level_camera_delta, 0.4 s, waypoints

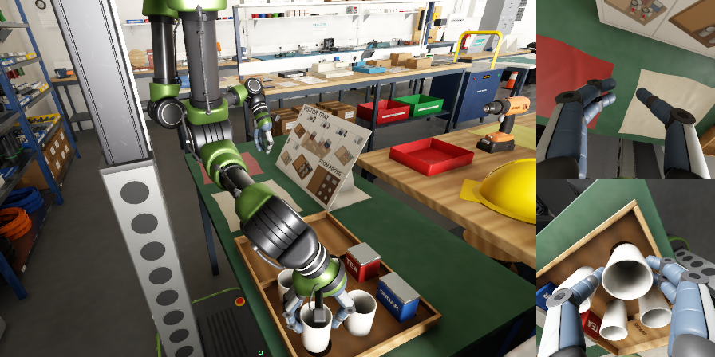R 70 498 349, 1 100 0, -100 1 6, 49, tips 0 -32 144, 12 34 146, -12 34 146. L -36 451 1095, 0 100 0, 55 0 -83, 27, tips 0 23 146, 12 -21 147, -12 -21 147. Base. Camera 579, -2 47 88, 100 4 0

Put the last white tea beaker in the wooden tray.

R504509500499500501485t500525492i500479495m500478495 L500500500500500500501t500500500i500500500m500500500 B500500500
